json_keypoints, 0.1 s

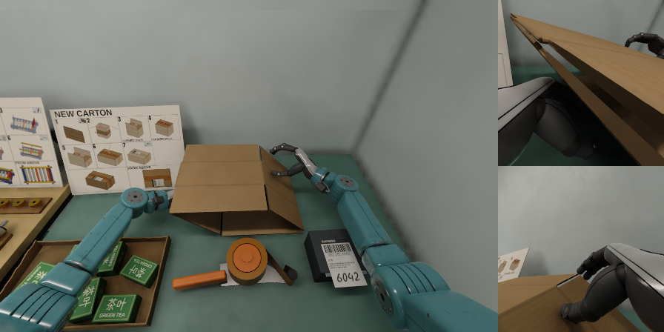R 649 -85 133, 21 91 -35, 86 1 51, 58, tips 16 12 124, 21 84 125, 4 84 125. L 554 137 29, -17 -80 -58, -98 20 0, 60, tips 15 -9 124, 20 -85 125, 4 -84 126. Base. Head 0 44. Camera 156 0 592, 72 0 -69, 0 -100 0
{"right": {"points": [624.1, -195.0, 175.6, 615.4, -85.6, 113.4, 682.0, -85.2, 153.3], "thumb": [16.4, 11.7, 124.2], "index": [21.3, 84.2, 125.3], "middle": [4.1, 84.4, 125.1]}, "left": {"points": [573.6, 232.7, 97.9, 514.4, 144.8, 28.9, 593.0, 128.8, 28.5], "thumb": [14.8, -9.3, 124.2], "index": [20.4, -84.8, 125.4], "middle": [4.0, -84.2, 125.6]}, "base": [0.0, 0.0, 0.000], "head": [0.000, 0.768]}

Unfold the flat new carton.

{"right": {"points": [623.9, -195.9, 177.7, 614.2, -86.6, 114.6, 683.4, -86.2, 156.1], "thumb": [15.1, 8.7, 124.2], "index": [21.3, 84.4, 125.3], "middle": [4.1, 84.8, 125.1]}, "left": {"points": [573.8, 234.7, 98.0, 514.1, 147.1, 28.8, 593.3, 130.5, 28.6], "thumb": [14.8, -9.2, 124.2], "index": [21.8, -85.8, 125.7], "middle": [3.9, -84.1, 125.6]}, "head": [0.001, 0.768]}
